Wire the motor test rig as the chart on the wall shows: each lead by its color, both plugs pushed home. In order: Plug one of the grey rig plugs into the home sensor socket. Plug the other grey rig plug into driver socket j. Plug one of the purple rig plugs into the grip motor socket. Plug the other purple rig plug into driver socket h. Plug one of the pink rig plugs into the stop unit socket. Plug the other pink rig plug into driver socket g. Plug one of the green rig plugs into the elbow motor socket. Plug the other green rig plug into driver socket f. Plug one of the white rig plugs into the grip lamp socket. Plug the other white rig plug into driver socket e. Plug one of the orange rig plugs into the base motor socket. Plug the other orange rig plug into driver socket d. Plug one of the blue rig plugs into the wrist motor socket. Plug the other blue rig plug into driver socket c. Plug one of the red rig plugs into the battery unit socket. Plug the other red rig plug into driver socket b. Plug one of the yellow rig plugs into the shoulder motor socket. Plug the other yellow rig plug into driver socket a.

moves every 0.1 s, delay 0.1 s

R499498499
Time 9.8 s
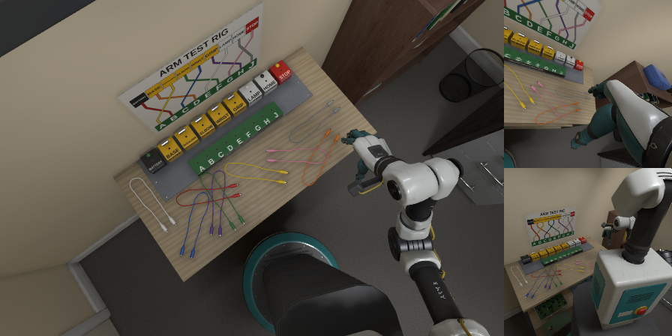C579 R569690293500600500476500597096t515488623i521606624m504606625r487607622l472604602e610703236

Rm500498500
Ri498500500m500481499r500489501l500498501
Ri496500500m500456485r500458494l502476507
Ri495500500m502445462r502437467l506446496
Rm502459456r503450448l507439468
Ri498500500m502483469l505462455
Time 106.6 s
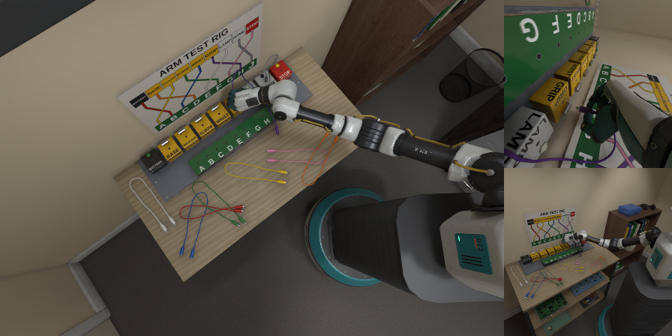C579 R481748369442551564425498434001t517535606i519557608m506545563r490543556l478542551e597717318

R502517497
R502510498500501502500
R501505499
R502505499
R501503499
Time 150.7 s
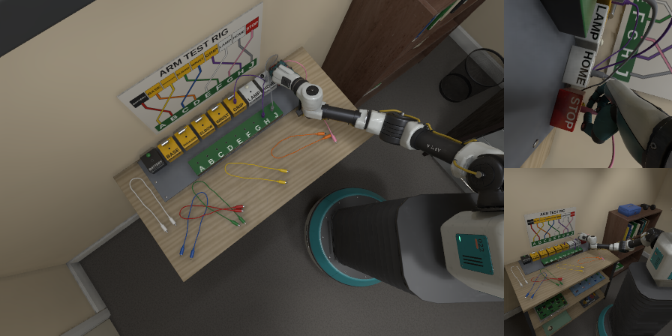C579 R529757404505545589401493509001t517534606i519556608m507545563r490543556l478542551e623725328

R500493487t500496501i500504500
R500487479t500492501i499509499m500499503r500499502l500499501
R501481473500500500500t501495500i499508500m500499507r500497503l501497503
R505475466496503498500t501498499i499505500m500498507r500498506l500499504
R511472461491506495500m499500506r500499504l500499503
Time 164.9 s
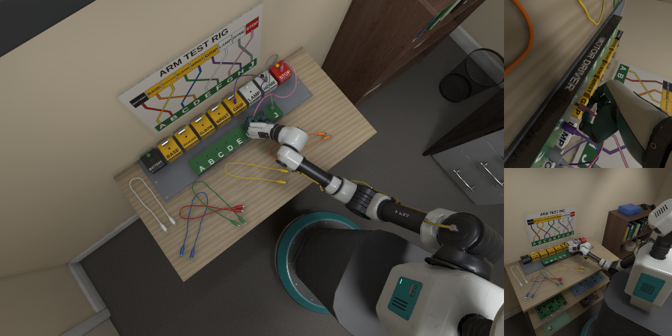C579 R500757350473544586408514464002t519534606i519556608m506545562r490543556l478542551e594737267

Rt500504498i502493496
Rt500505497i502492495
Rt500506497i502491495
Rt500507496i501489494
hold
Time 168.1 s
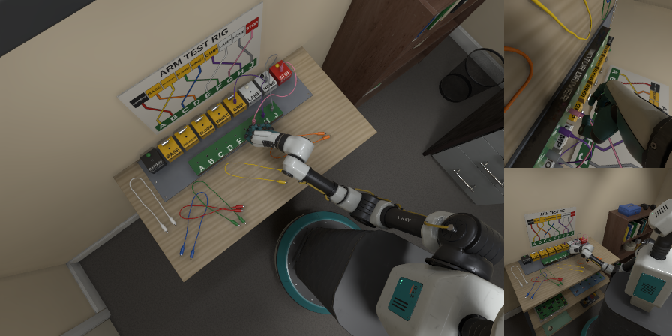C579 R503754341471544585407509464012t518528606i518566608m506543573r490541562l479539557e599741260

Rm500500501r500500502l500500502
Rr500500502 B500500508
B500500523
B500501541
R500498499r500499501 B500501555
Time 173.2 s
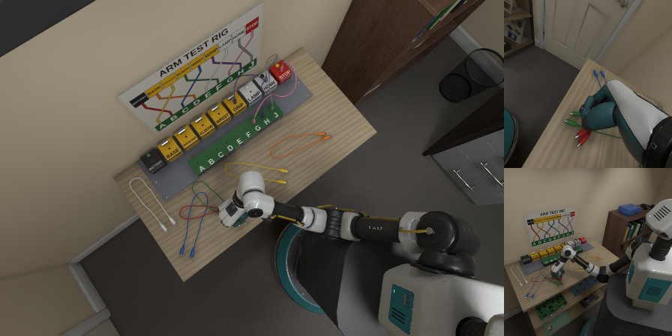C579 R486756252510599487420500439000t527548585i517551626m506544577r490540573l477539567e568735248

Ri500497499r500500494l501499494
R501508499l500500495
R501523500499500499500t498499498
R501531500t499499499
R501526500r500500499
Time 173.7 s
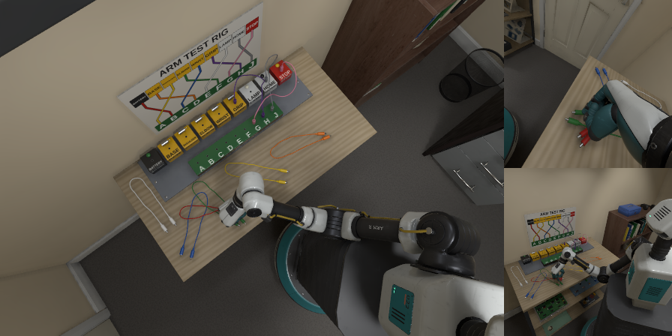C579 R486764252512598486420500439000t521545580i517548625m506544575r490540567l478538560e569736249

R501516499
R502510500
R502506501
R503504502
R505502503
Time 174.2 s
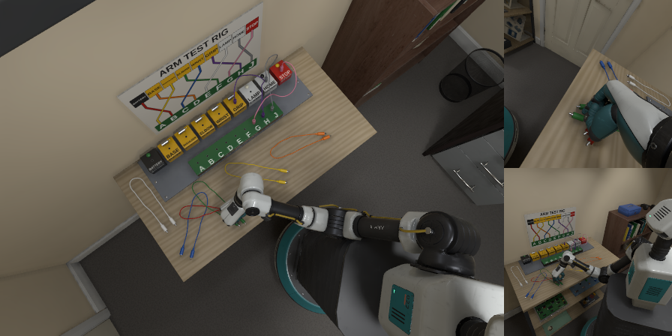C579 R486770253511598486420500439000t521544581i517548625m506544575r490540566l478538560e571737249

R506500504i500499500
R507499505
R507498505
R508498505
R508498505i500501500
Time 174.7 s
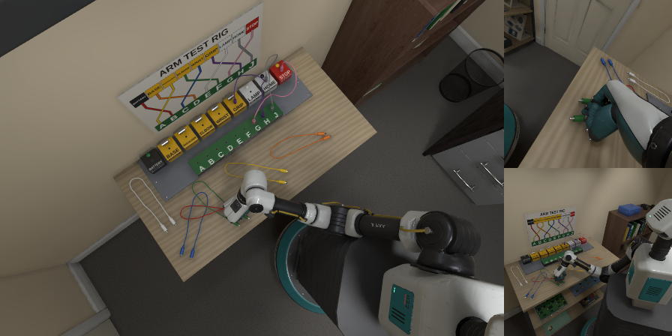C579 R490770256511598486420500439000t521544581i517547624m506544575r490540566l478538560e574738252

R506498504
R502497502
R500491499
R498482497i500502501
R498471497
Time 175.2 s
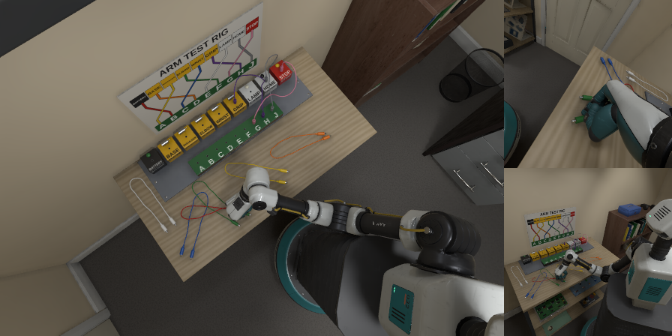C579 R491767257511598486420500439000t521544580i518546624m506544575r490540566l478538560e575738253

R498459497
R499462497
R500478498
hold
hold
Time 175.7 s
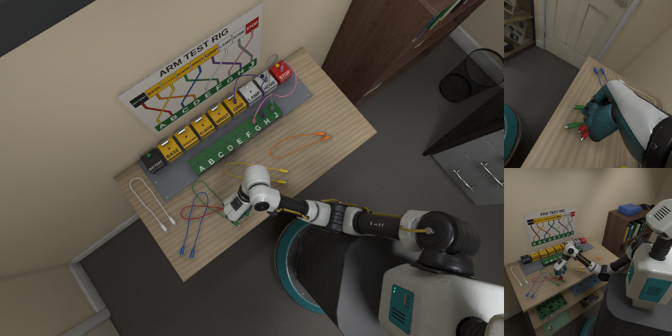C579 R490755256511598486420500440000t521544580i518548625m506544575r490540566l478538560e571736253

hold
Rt500500502i499503501
Rt499498518i498517504
Rt496481538i497538504
Rt495458540i498548499l501500500
Rt495448523i499540495
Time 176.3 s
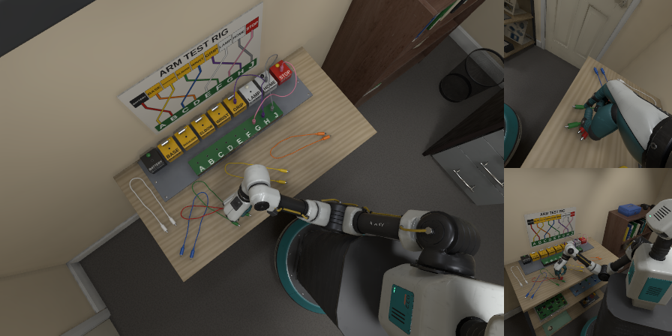C579 R490755256511598486420500439021t518527618i515582629m506544575r490540566l478538560e571736253

Rt498463506
Ri500512497l501501500
Rt500493498
hold
Rt499506501i500495501
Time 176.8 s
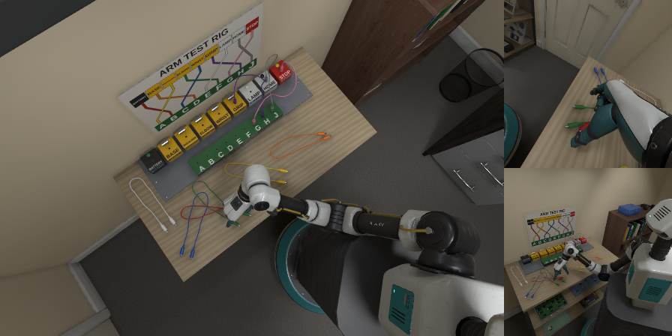C579 R490755256511598486420500439071t515488623i515605624m506544575r490540566l479539560e571736253

Rt499515500i500484500
Rt500516498i500484498
Rt500512494i500487492
Rt501511487i501487484
Rt501510486i502489486
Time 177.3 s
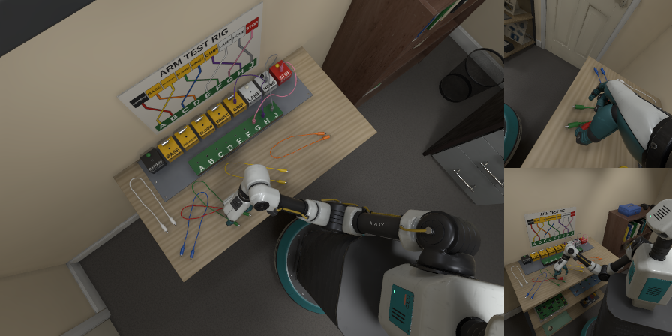C579 R490755256511598486420500439039t515509618i515582616m506544575r490540566l479539560e571736253

Rt501512489i501491492
Rt501512494i501491498
Ri501495500
Rt501508499i501494499
Rt499500500i500498499
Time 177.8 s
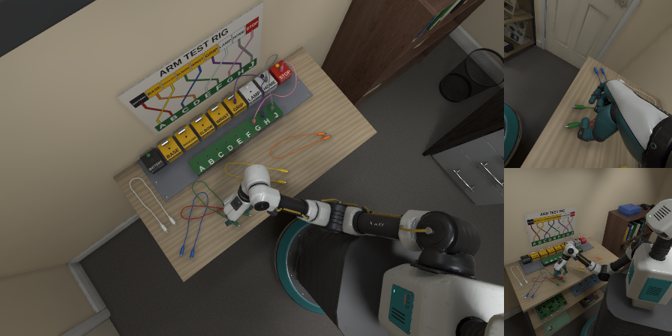C579 R490755256511598486420500439017t517525606i517569608m506544575r490540566l479539560e571736253

Rt500502499i501492497m500500498r500501498l500500498
Rt500501500i500498500m501500500r500501500l500499500
Rt501503500i500499501r500500501
Rt500504499i500497500m500500501r500500501l501500500
Rt501510496i502489495m500500497r500500497l501501498
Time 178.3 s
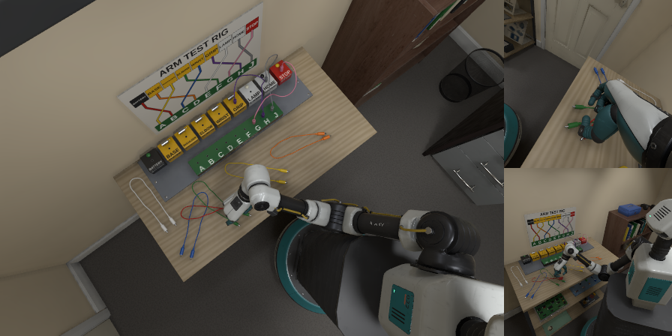C579 R490755256511598486420500439011t517528606i518565607m507543574r490540566l479539560e571736253

Rt500501500i500498500m499500500r499500500l500501500
Rt500497502i499504502m500500501r500500501l500500501
hold
hold
hold
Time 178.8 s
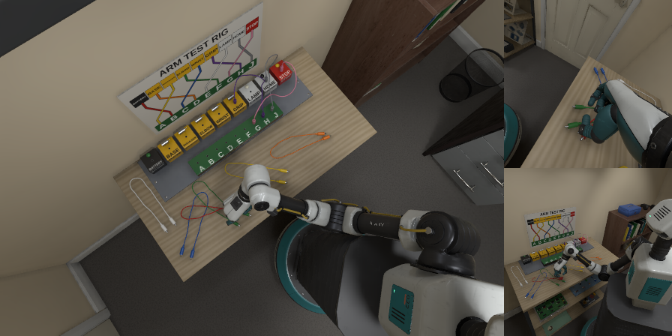C579 R490755256511598486420500439011t517528607i517565608m506543574r490541566l479539560e571736253

Ri500501500 B500499501
B501494509
B502484525
B503473543
B504465556
B505461561
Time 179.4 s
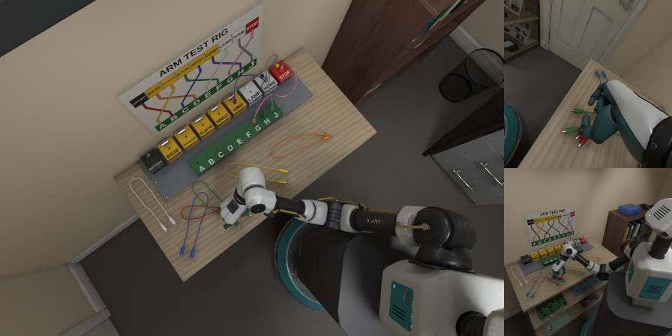C579 R486755253512598487426500433011t517528607i518566608m506543574r490541566l479539560e566736259

B505463558
B505469549
B503480534
B501492515
hold
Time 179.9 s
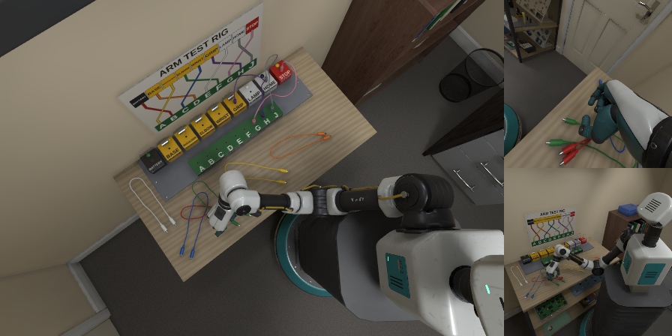C579 R478755248515598489439500421011t517528607i518566608m506543574r490541566l479539560e557736265

hold
hold
hold
hold
hold
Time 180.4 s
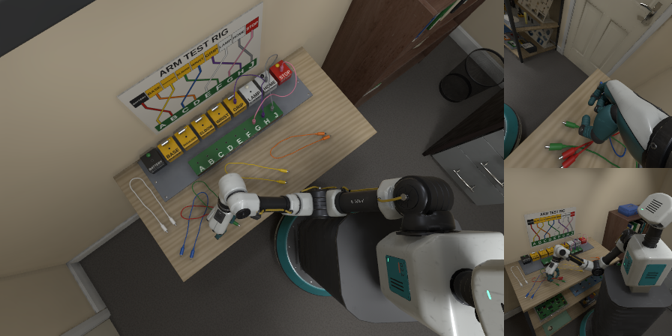C579 R479755248515598489439500421011t517528607i518566608m506543574r490541566l479539560e558736266

hold
R501498499500500499500
R498499504497497495500
R494501509493495489500
R492504513489492484500
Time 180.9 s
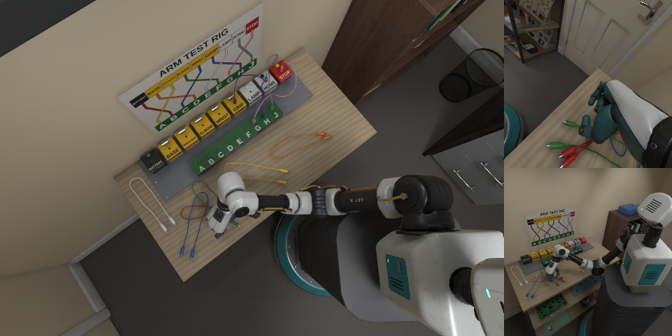C579 R478755249519597487441501419011t517528607i518566608m506543574r490541566l479539560e554734270

R493508513487491481500
R498512509489493484500
R503514503493496489500
R505511499496498495500
R504506499
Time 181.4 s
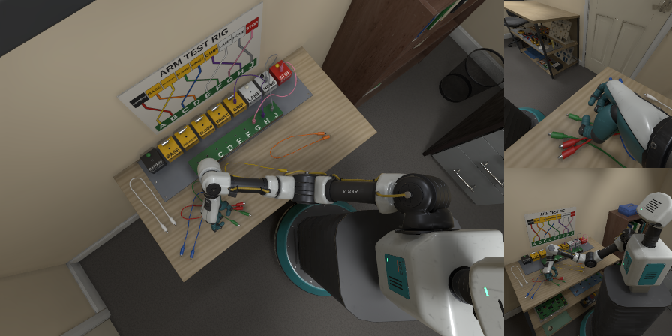C579 R478761253546585474451500413011t517528607i518566608m506543574r490541566l479539560e544725276

R503503499500500500500
hold
hold
hold
R509511494
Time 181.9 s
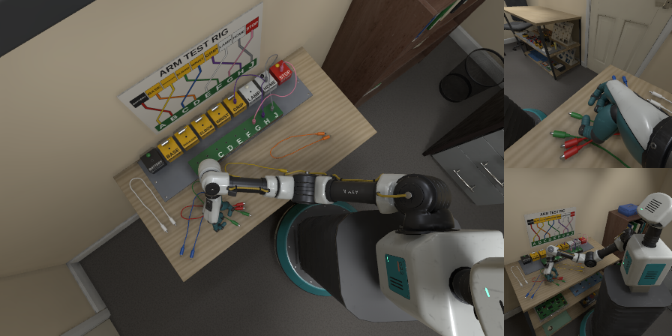C579 R478762253546585474451500413011t517528607i518566608m506543574r490541566l479539560e544725276

R517523490
R517528490500499500500
R508521493
R502513495
R499505495
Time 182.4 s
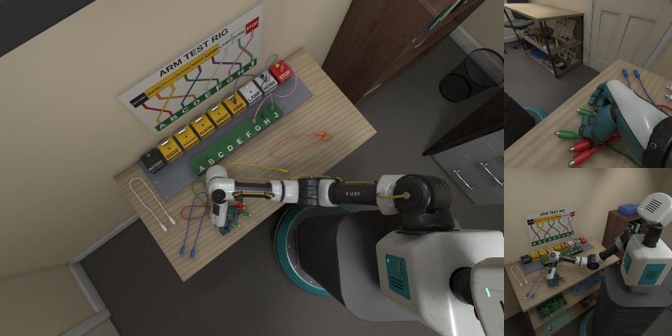C579 R483773249547585474452500413011t517528607i518566608m506543574r490541566l479539560e549730274

R498500494
R498500493
R499503495
R501506499
R502505501
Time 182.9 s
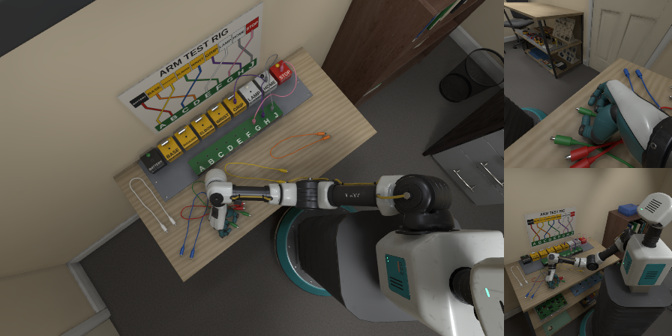C579 R482775247546585474452500412011t518528606i518566608m506543574r490541566l479539560e547729272

hold
Rt499505500i500495500
hold
hold
Ri500496501
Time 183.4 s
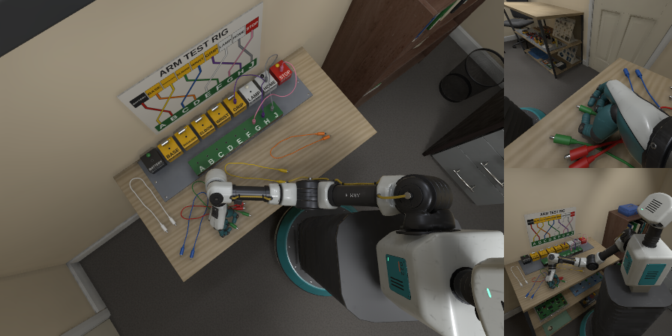C579 R482775247546585474452499412006t519532606i518562607m506543574r490541566l479539560e547729272

Ri500496501
Rt499498501
Rt499496501i500496501
Rt499501500i500498500
Rt500506498i501495498m500500497r500500498l500500498
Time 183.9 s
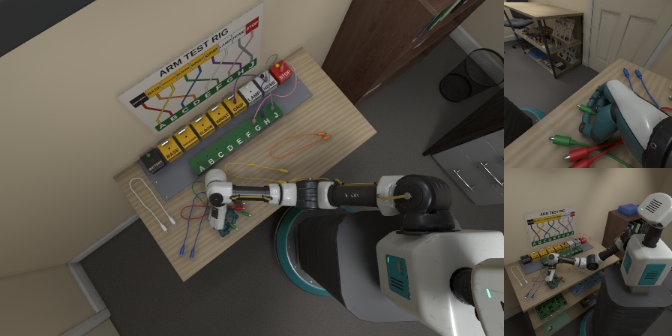C579 R482775247546585474452499413004t519532606i518558607m506543574r490541566l479539560e547729272

Rt500511496i502492496r500500497
R503500501t500511495i502491495m500500497l501500497
R503494500m500500497r500500497
R502485500t500510496i501491495m500500497r500500497l501501497
R501476499t501508496i501492496m500500497r500500497
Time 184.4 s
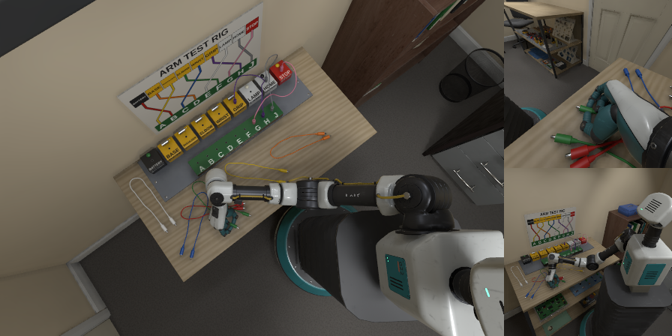C579 R482773247546585474451500413000t518535605i519557607m506543569r490540562l479539556e548729272

R501474499t500505498i500495498m500500497r500500497l500500498
R501476499t500503499i500496499m500500497r500500497l500500498
R501483500m500500497l500500498
Rt501504498i501496498m500500497r500501497l500501498
R501497499m500501498
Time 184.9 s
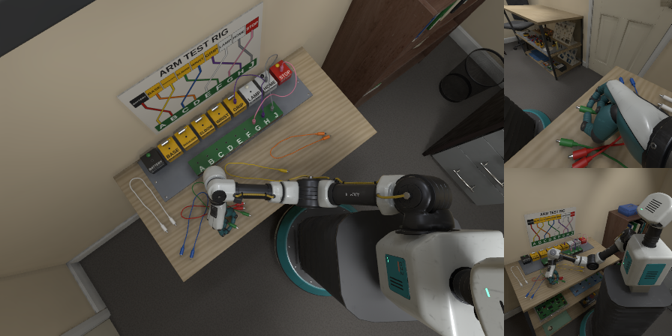C579 R482764248546585474451500413001t517535606i518558608m507543565r490541558l479540553e548729273

hold
Rm500501499r499501499l500501499
hold
R502490500
R503475501
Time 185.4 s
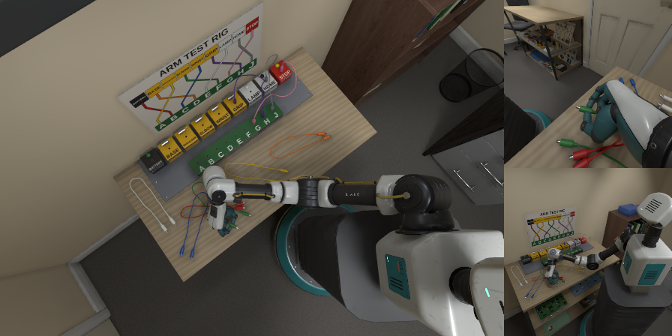C579 R482763247546585474451500413002t517535606i519558608m507545563r490542556l478542551e548729273

R504456505501502504500
R506441509501504510500
R509432512501506515500i501495497r500501499
R511428513501507518500t501506498i501494497
R512428514501507520500t501507497i501493496r500501500
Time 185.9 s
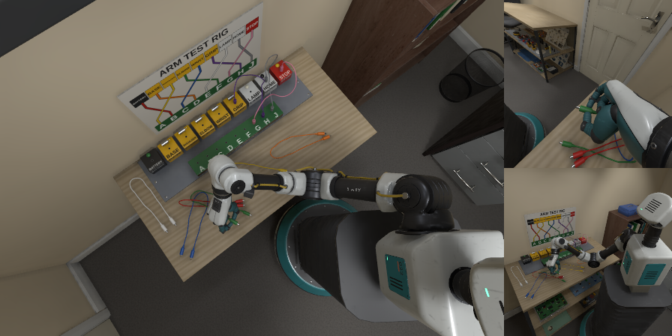C579 R485734252527593473446492417002t517535606i519557607m507545563r490543556l478542551e553730284

R512430515501506521500t501508496i501492496
R513430516502505521500t501509495i501491495
R513429516502504521500t501510495i502491495
R513428516502503521500
R512429516503502521500
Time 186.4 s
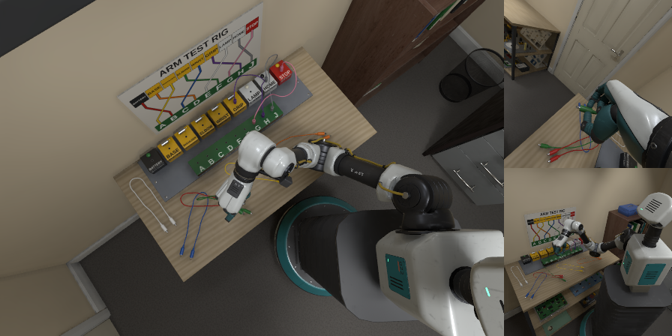C579 R489700261489597476445474421001t517535606i519557607m507545563r490543556l478542551e556719309

R512429516505501520500
R511430515505500518500
R510430515505500516500
R509430514506501515500
R508429513506501512500t502508496i501492495
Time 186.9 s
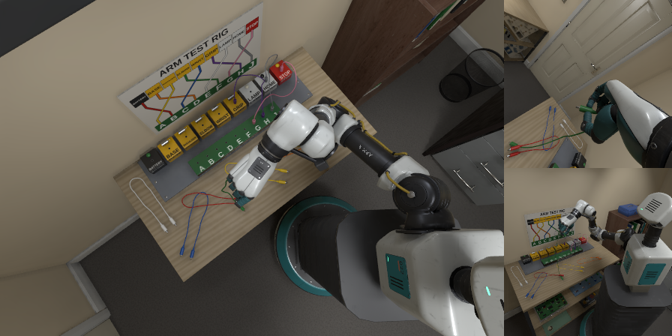C579 R494665270459590486453466418001t517535606i519557607m507545563r490543556l478542551e555694328

R506428511505500509500t502507497i501493496
R498447517503500506500t501508496
R484487531t501509495i501491495
R472520546502501501500t501510495i501491495
R469534552504502502500
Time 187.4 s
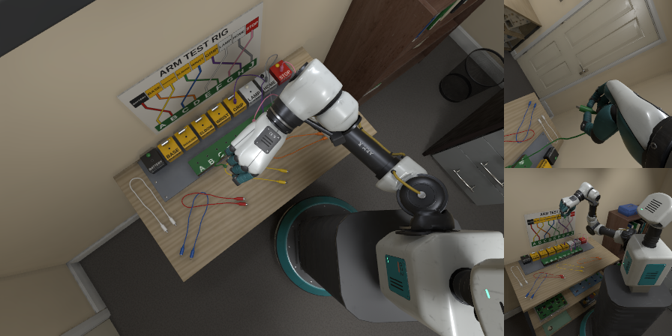C579 R489649284451587491456467417001t517535605i518557607m507545563r490543556l478542551e552684330

R469536550507504505500
R468539547511506507500
R469540544513507508500
R470542543514507509500
R471545541514507509500
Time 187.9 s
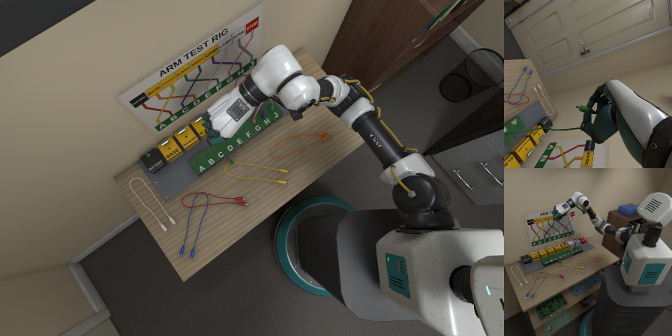C579 R472669309442581511451476416001t517535605i518557607m507545563r490543556l478542551e568687338

R472549541515508509500
R474552537515508509500
R477555534514507508500
R478559531513507508500
R480560528512506507500
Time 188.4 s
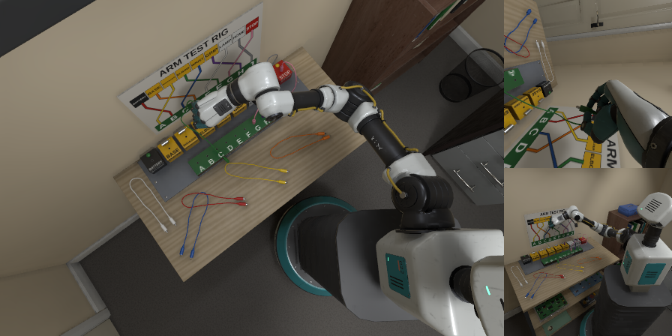C579 R459696330435566537443489418001t517535605i519557607m507545563r490543556l478542551e574699336

R483563524511506507500
R485566521509505506500
R488569517508504505500
R491569513506503504500
R494564508504502503500
